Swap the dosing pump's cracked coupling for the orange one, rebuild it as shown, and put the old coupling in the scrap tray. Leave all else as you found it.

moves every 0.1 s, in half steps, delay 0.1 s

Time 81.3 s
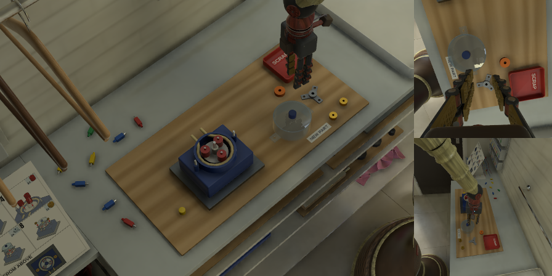C557 R530845522500600500449499586035e584691490

R424472436498512500500
R424478436498512500500
R424484436498514500500
R424490436500514502500
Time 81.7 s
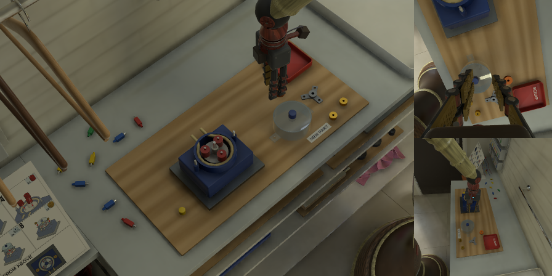C557 R514839508501600501457500590035e578691481

R424496435500512502500
R424498435498512502500
R424500436498512502500
R424506436498514502500
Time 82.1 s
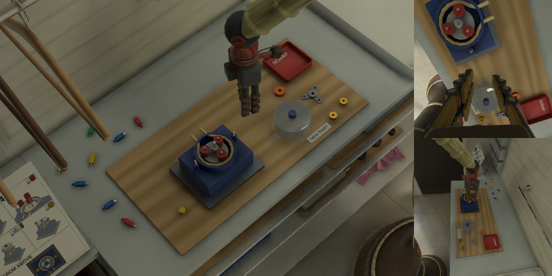C557 R497838494500600501466500594035e570696473

R424510436500514502500
R428512438500512502500
R435514443498510502500
R449514457498508502500
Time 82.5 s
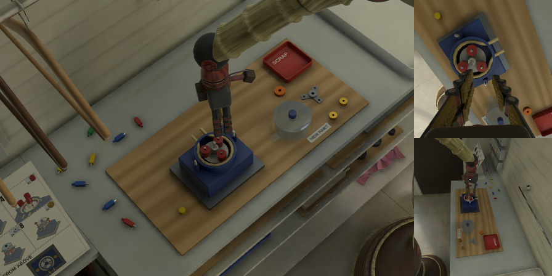C557 R480841481500600501476499597035e560704466

R465514471498506502500
R484506486500504502500
hold
R504494499
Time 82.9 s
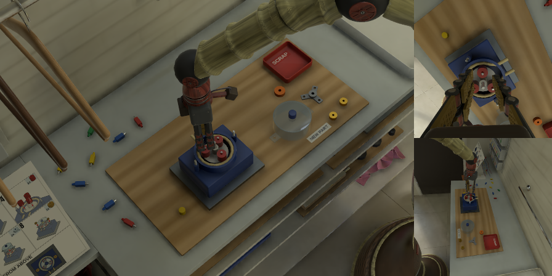C557 R471844474501600500481500598035e555711463

hold
hold
hold
R502510500
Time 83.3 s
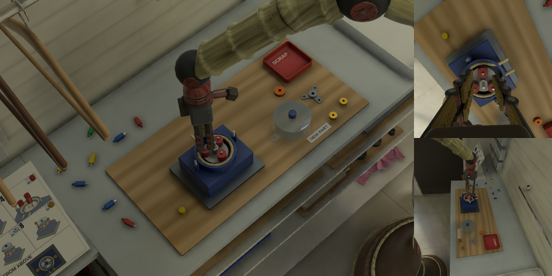C557 R471844473500600501481499598035e555711463

R504524499498498500500
R504536499
R502538502
R502536502
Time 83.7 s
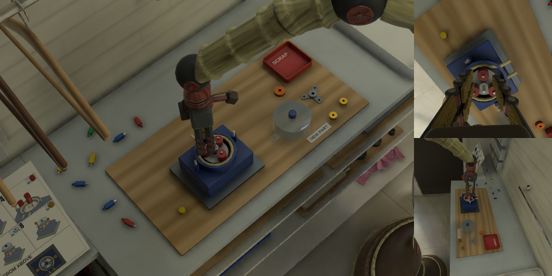C557 R471849473500600500480500598035e554714463

R504528499
R504512499
hold
hold
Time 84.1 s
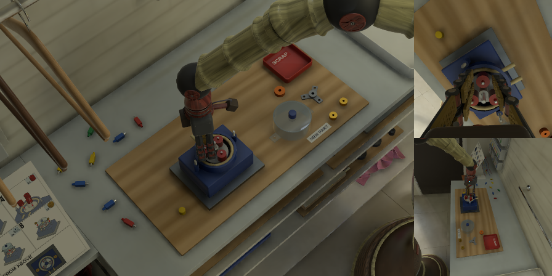C557 R471856473500600500480500598035e552718464

hold
hold
R502498500500500500482
Re488506498
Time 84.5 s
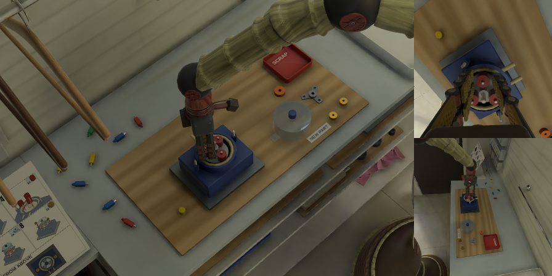C557 R471855474500600500480500598035e552718464

hold
hold
hold
hold
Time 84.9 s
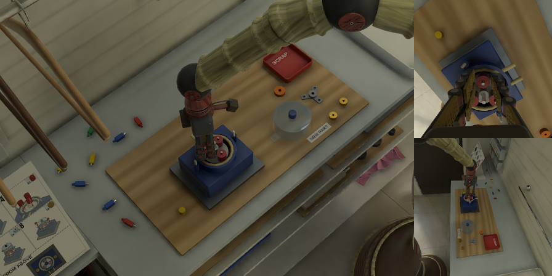C557 R471856473500600500480500598026e551718464

hold
hold
R502496500500500500492
hold
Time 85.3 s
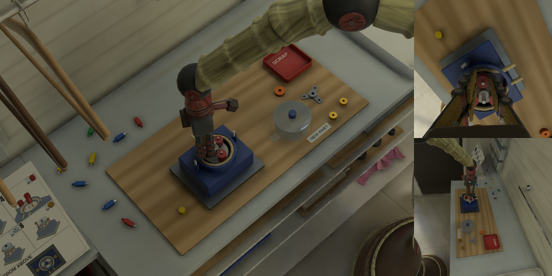C557 R471856473500600500480500598022e551718464

hold
R504494501
hold
hold
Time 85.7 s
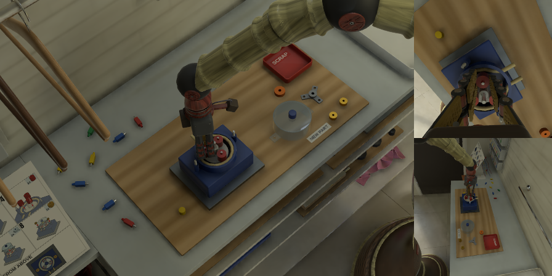C557 R471856473500600500480500598022e551718464

R502496500500500502504
hold
R504496499
hold
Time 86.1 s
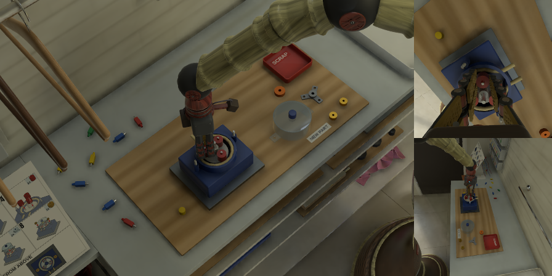C557 R471855473499600500480500598022e551718464

hold
hold
R502480500
R502464500
R502454500
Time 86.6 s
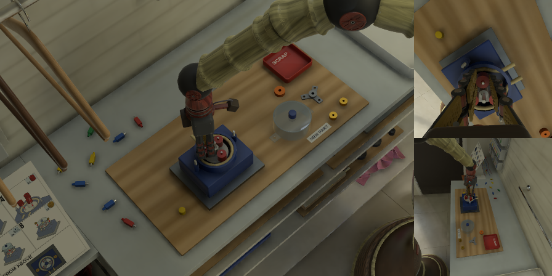C557 R471855473499600500480500598022e552717464

R504454501
R505444507
R509438519500500498500
R514454551
